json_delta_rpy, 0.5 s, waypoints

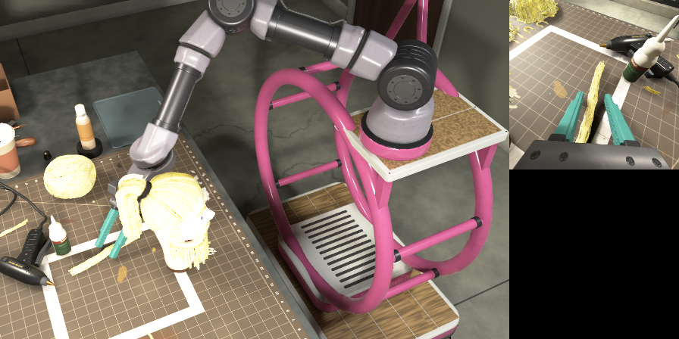R 152 -842 21, 30 -64 -70, -91 -42 0, 40. Camera 1085 -913 1070, -66 32 -68, 43 90 0

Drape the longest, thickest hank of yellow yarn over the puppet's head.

{"arm": {"position": {"x": 1.0, "y": -1.9, "z": -2.4}, "rotation": {"roll": -0.3, "pitch": -0.3, "yaw": 0.0}, "grip": 0.00}}
